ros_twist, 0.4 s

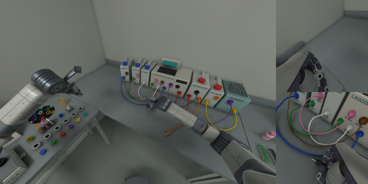R 579 -88 0, 4 28 -96, 99 -15 0, 0, tips 18 39 105, 18 59 108, 7 44 65, -9 40 58, -21 39 53. L 530 340 197, 19 -22 -96, -74 -67 0, 13, tips 17 -28 107, 17 -67 108, 7 -44 74, -10 -40 66, -21 -39 60. Base. Head 0 43. Camera 133 0 581, 73 0 -68, 0 -100 0

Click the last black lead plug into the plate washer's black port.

right_twist: {linear: {x: 0.003, y: -0.009, z: 0.080}, angular: {x: 0.06, y: 0.22, z: -0.44}}
right_gripper: {position: 0.000}
right_thumb: {thumb_x: 0.000, thumb_y: 0.000, thumb_z: 0.000}
right_index: {index_x: 0.000, index_y: 0.000, index_z: 0.000}
right_middle: {middle_x: 0.000, middle_y: 0.003, middle_z: -0.005}
right_ring: {ring_x: -0.002, ring_y: 0.002, ring_z: -0.002}
right_little: {little_x: -0.001, little_y: 0.003, little_z: -0.003}
left_twist: {linear: {x: 0.000, y: 0.000, z: 0.000}, angular: {x: 0.00, y: 0.00, z: 0.00}}
left_gripper: {position: 0.013}
left_thumb: {thumb_x: 0.000, thumb_y: 0.000, thumb_z: 0.000}
left_index: {index_x: 0.000, index_y: 0.000, index_z: 0.000}
left_middle: {middle_x: 0.000, middle_y: 0.000, middle_z: 0.000}
left_ring: {ring_x: 0.000, ring_y: 0.000, ring_z: 0.000}
left_little: {little_x: 0.000, little_y: 0.000, little_z: 0.000}
cmd_vel: {linear: {x: 0.000, y: 0.000}, angular: {z: 0.000}}
head: {pan: 0.00, tilt: 0.00}
